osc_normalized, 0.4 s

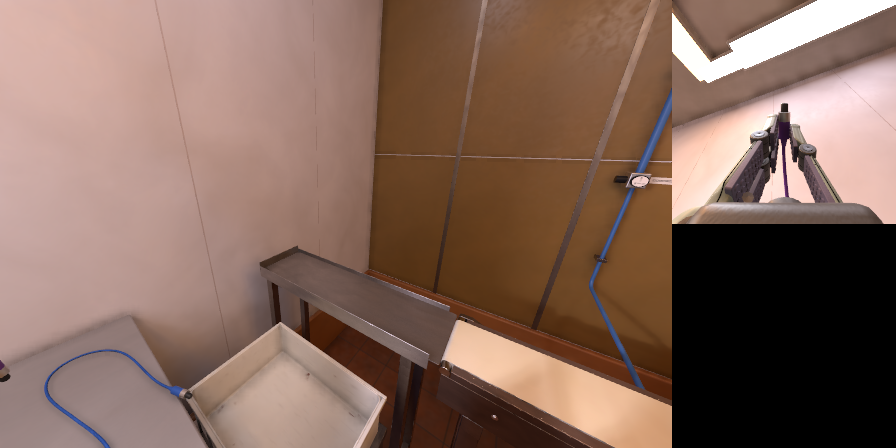R 527 228 1731, 29 26 92, 77 -64 -6, 13. Base. Head -22 19. Camera 242 -35 1354, 87 -36 -33, -38 -92 0

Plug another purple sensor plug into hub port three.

[-0.377, -0.372, -0.011, 0.179, 0.018, 0.604, 0.99, 0.000, 0.000, 0.000, 0.000, 0.000]
